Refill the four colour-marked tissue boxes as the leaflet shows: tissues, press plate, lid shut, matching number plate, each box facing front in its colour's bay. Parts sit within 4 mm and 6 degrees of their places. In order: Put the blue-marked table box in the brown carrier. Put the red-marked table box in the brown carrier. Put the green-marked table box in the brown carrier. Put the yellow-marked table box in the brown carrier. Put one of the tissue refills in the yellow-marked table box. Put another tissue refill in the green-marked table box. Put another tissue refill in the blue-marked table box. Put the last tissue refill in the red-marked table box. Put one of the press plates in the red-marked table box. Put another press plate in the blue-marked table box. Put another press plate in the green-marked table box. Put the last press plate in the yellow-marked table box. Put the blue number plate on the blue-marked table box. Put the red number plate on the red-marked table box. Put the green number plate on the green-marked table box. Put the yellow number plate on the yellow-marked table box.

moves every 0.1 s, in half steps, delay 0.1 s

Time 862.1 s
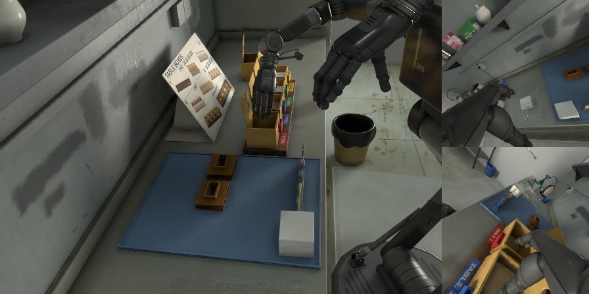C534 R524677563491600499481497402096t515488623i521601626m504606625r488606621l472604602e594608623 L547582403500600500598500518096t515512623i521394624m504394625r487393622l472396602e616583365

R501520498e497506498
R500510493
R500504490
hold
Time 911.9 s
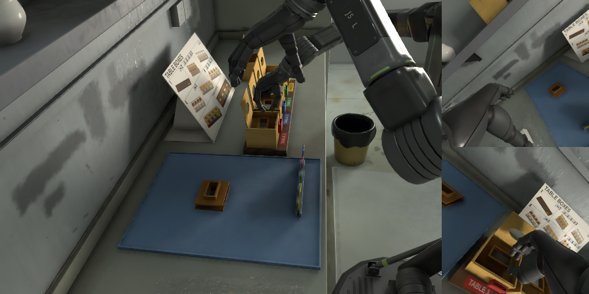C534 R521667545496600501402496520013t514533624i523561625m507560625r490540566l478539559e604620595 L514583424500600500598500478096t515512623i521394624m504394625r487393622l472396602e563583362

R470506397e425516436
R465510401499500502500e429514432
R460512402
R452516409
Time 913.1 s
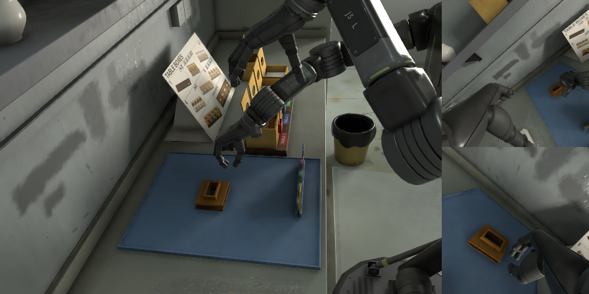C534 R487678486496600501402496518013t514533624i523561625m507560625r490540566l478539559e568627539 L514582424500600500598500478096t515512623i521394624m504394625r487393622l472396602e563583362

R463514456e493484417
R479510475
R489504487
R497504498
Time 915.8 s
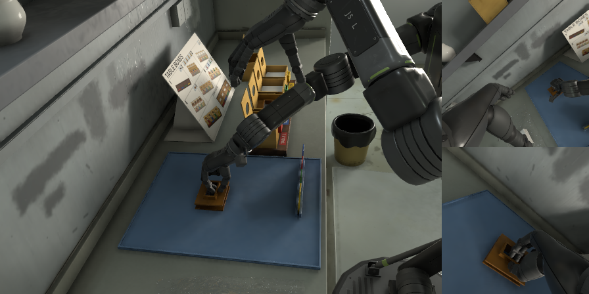C534 R478689475495600501402495518005t515536624i523557625m507555625r490540566l478539559e568627516 L514583424500600500598500478096t515512623i521394624m504394625r487393622l472396602e562583362

Rt500498500i500496500m500501500
Rt500502500i500500499m499499500
Rt500508498i500499499m499497498r500500499l501500499
Rt501513496i499497498m499494497r500500497l501500497
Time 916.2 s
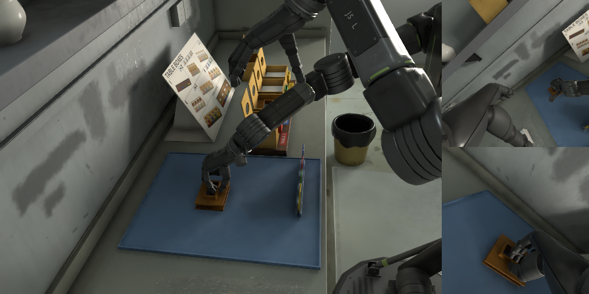C534 R478689475495600501402495518003t515535624i524554625m507554626r490540566l478539559e568627516 L514583424500600500598500478096t515512623i521394624m504394625r487393622l472396602e562583362

R503500502t501513495i499495498m500493496
R503492502t501512496i499494498r500500497l501500497
R502486501r500500497
R502486501m499494497l501501498
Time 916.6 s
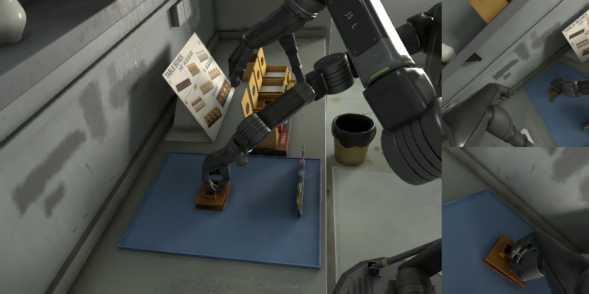C534 R478689475495600501402495518000t515538624i524554625m507553625r490540562l479539556e568627517 L514583424500600500598500478096t515512623i521394624m504394625r487393622l472396602e562583362

R503490500r500501497l500500498
R502494501
Ri498495498r500501497l500500498
hold
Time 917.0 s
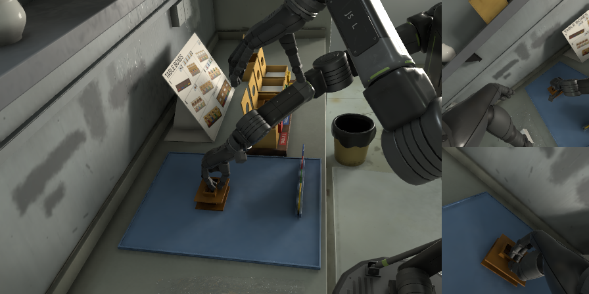C534 R478687475495600501402495518001t515538624i524554625m506553625r490540559l479540554e567626518 L514582424500600500598500478096t515512623i521394624m504394625r487393622l472396602e562583362

hold
R517488510r500501499l500501499
R536476521
R556468538
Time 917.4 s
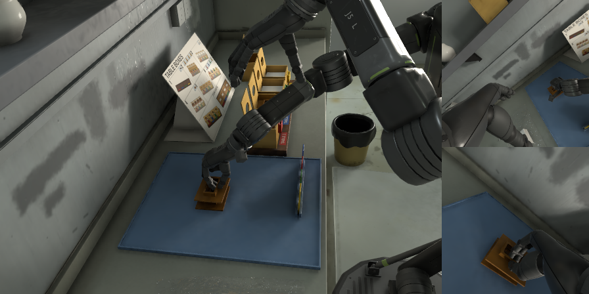C534 R479686475495600501402495518001t515538624i523554625m506553625r490541557l479540552e567626521 L514583424500600500598500478096t515512623i521394624m504394625r487393622l472396602e562583362

R572464551500498500500r500501499l500501499e508492612
R579464562e516490612
R581466568501500498500e524488608
R580468574e531488601
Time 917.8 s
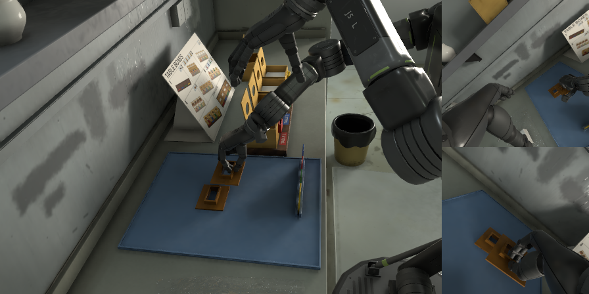C534 R493678485494600501402494517000t515538624i523554625m506553625r490542556l478542551e569625544 L514582424500600500598500478096t515512623i521394624m504394625r487393622l472396602e562583362

R576468579e538484598
R571470583e544484596
R569474589501498498500e551484593
R564478593e557482588
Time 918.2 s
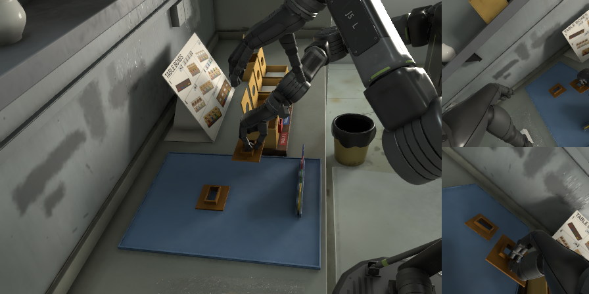C534 R509671502494600501402494518000t515538624i523554625m506553625r490542556l478542551e577623566 L514583424500600500598500478096t515512623i521394624m504394625r487393622l472396602e563583362

R557480595501500498500e564480583
R552482599e572478581
R547486603501500498500e578478576
R542490606e583478569
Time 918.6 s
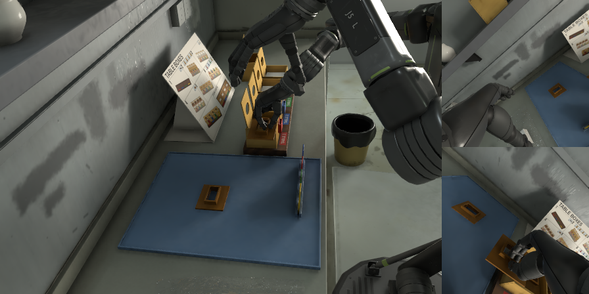C534 R520666522494600502402494517000t515538624i523554625m506553625r490542556l478542551e590619585 L514582424500600500598500478096t515512623i521394624m504394625r487393622l472396602e563583362

R537492606501498498500e586476562
R532494607
R527496606
R525500606501500498500
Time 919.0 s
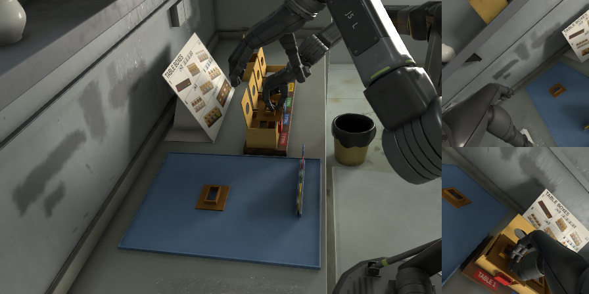C534 R528664546495600503401494516000t515538624i523554625m506553625r490542556l478542551e609614599 L514582424500600500598500478096t515512623i521394624m504394625r487393622l472396602e563583362

R522502610
R518504609502500501500
R515506609502500501500
R514508611e555476512
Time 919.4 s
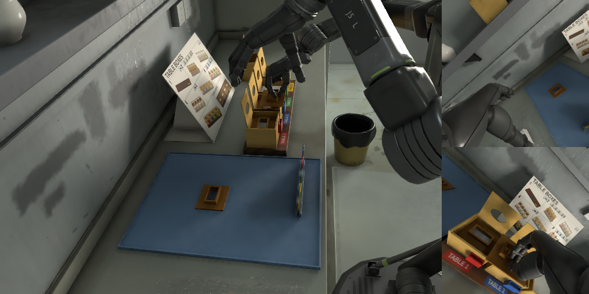C534 R532664569495600503401494516000t515538624i523554625m506553625r490542556l478542551e626611606 L514582424500600500598500478096t515512623i521394624m504394625r487393622l472396602e563583362

R512510610
R509510607502500501500
R510514603
R510512586t500511496m500495498r499501500
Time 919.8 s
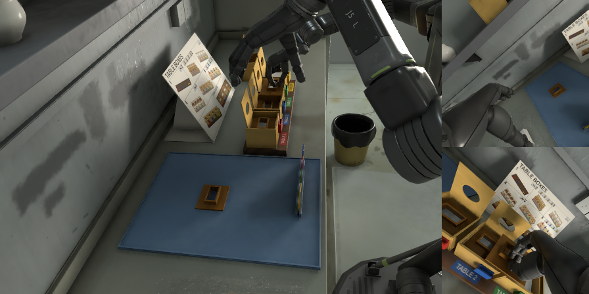C534 R534666594495600504401494516000t515538624i523554625m506553625r490542556l478542551e636607608 L514582425500600500598500478096t515512623i521394624m504394625r487393622l472396602e563583362

R509510566
R505506541503500500500
R504504522
hold
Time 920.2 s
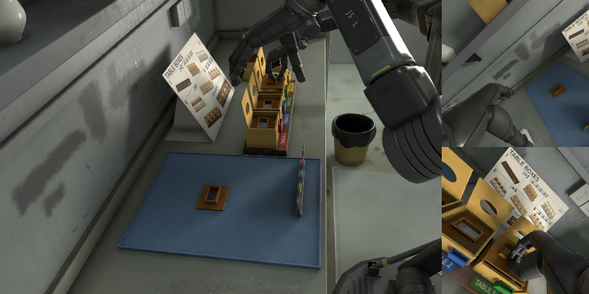C534 R536668609495600505401494516001t515538624i523554625m507553625r490543556l478542551e639607608 L514582425500600500598500478096t515512623i521394624m504394625r487393622l472396602e563583362

hold
hold
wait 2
R501502496
hold
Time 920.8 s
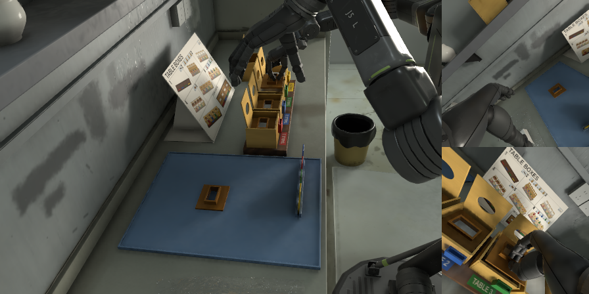C534 R536668610495600505401494516001t515538624i523554625m507553625r490543556l478542551e639607608 L514582425500600500598500478096t515512623i521394624m504394625r487393622l472396602e563583362

hold
hold
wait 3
R498506499500500503500m499494497
R496510499
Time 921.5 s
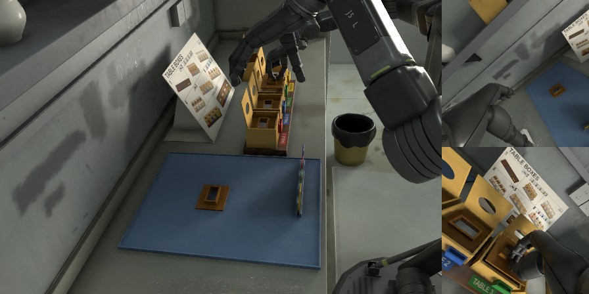C534 R536668610495600505401494516001t515538624i523554625m507553625r490543556l478542551e639607608 L514582425500600500598500478096t515512623i521394624m504394625r487393622l472396602e563583362

R498514499
R500514497
R499510494
R499504494
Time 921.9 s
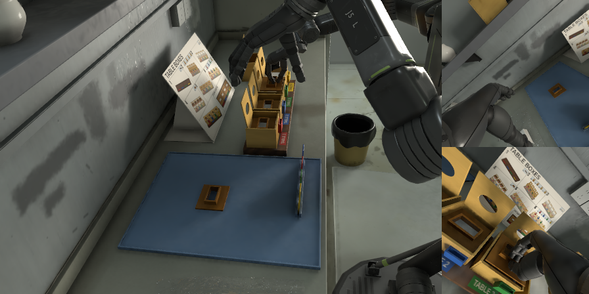C534 R535671609494600505401493516001t515538624i523554625m507553625r490543556l478542551e638608608 L514582425500600500598500478096t515512623i521394624m504394625r487393622l472396602e563583362

R501508496496500502500
R501516498493500503500
R500526503492500501500
R500530503493500503500
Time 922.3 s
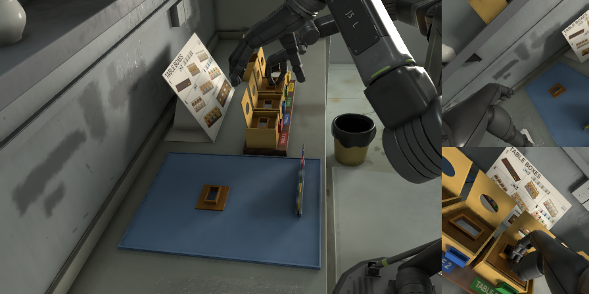C534 R535673609493600502402493516001t515538624i523554625m507553625r490543556l478542551e638609608 L514582425500600500598500478096t515512623i521394624m504394625r487393622l472396602e563583362

R500524503
R500516500500500500500
hold
hold
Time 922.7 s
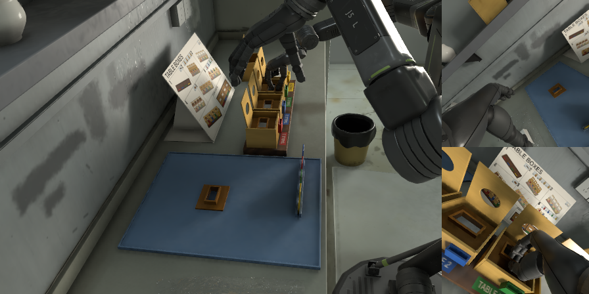C534 R534678609493600500402493516001t515538624i523554625m507553625r490543556l478542551e637610607 L514582425500600500598500478096t515512623i521394624m504394625r487393622l472396602e563583362

hold
Rt500506498i500497499m499497498
Rt499500500i500499500m500499500
Rt500499500i500501500m500501500
Rt500499500i500502500m500502500
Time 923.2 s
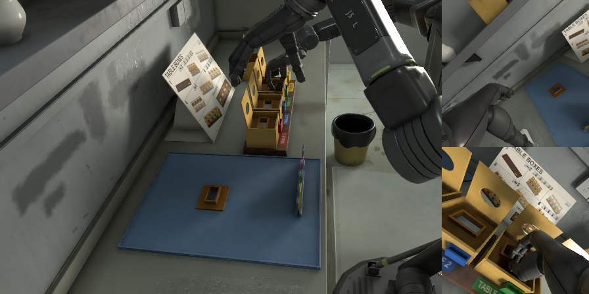C534 R535678609493600500402493516002t515537624i524554625m506554625r490543556l478542551e637610607 L514582425500600500598500478096t515512623i521394624m504394625r487393622l472396602e563583362

Rt500498500i500503500m500502500
Rt500498500i500503500m500503500
Rt500498500i500503500m500503500
Rm500504500r500500503l500499501
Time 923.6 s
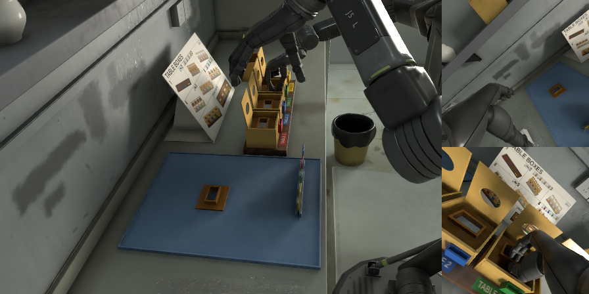C534 R534678609493600500402493516007t515535624i523557625m507556625r490543556l478542551e637610607 L514582425500600500598500478096t515512623i521394624m504394625r487393622l472396602e563583362

Ri500502500r500498506l501498505
Rr501496505l501499504
R501496498r500498505l501499506
R501486498r500499504
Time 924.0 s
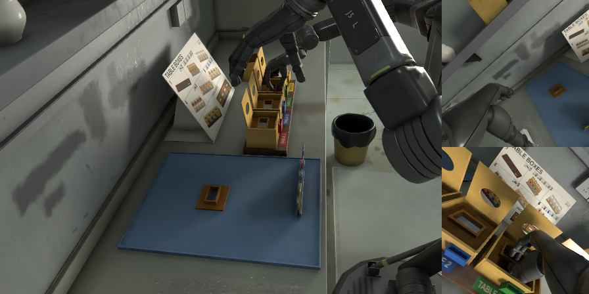C534 R534678609493600500402493516011t515534624i523560625m507560626r490541561l478540555e637610607 L514582425500600500598500478096t515512623i521394624m504394625r487393622l472396602e563583362

R501480498r500501503l500499504
R501484498r500500502
R501490498
hold
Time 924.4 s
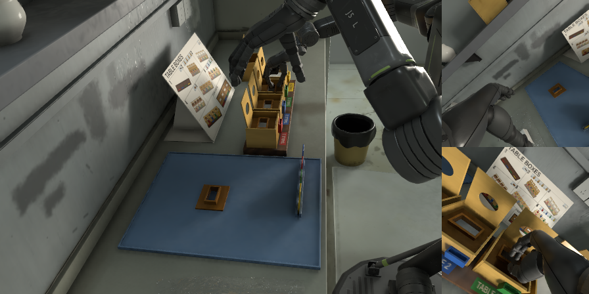C534 R535675609493600500402493516011t515534624i523560625m507560626r490540565l478539559e638609608 L514582425500600500598500478096t515512623i521394624m504394625r487393622l472396602e563583362

hold
hold
R501482498
R501466496
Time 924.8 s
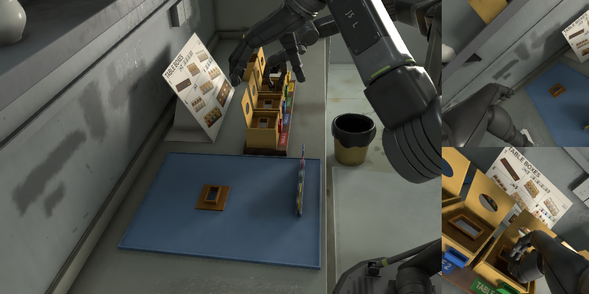C534 R535674609493600500402493516011t515534624i523560625m507560626r490540566l478539560e638609608 L514582425500600500598500478096t515512623i521394624m504394625r487393622l472396602e563583362

R497466480
R491478457
R485486428
R480492407e472502497
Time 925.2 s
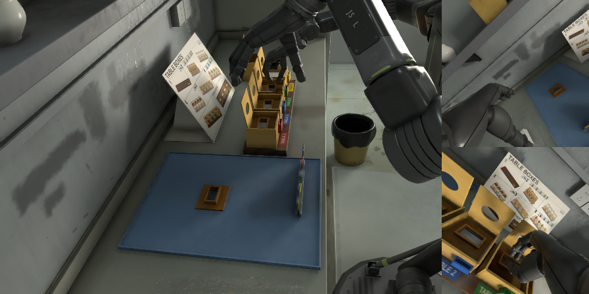C534 R533667603492600500402493516011t515534624i523560625m507560626r490540566l478539560e638608608 L514582425500600500598500478096t515512623i521394624m504394625r487393622l472396602e563583362

R480496397e464502496
R478496393e457504494
R480498394
R478498393
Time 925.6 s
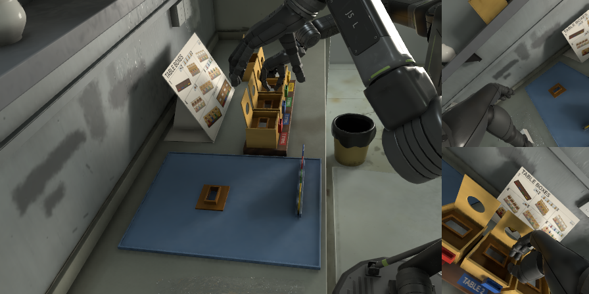C534 R529666581492600500402492516011t515534624i523560625m507560626r490540566l478539560e631609607 L514582424500600500598500478096t515512623i521394624m504394625r487393622l472396602e563583362

R479500396
R477500395
R477502395
R476502396e422514464
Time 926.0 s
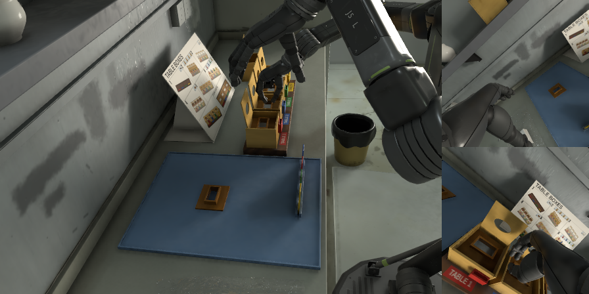C534 R524665558493600500402493516011t515534624i523560625m507560626r490540566l478539560e617613603 L514582424500600500598500478096t515512623i521394624m504394625r487393622l472396602e563583362

R476502396e418512456
R473504397501502498500e417512451
R471508400e417514441
R465508401500500500500e424514438
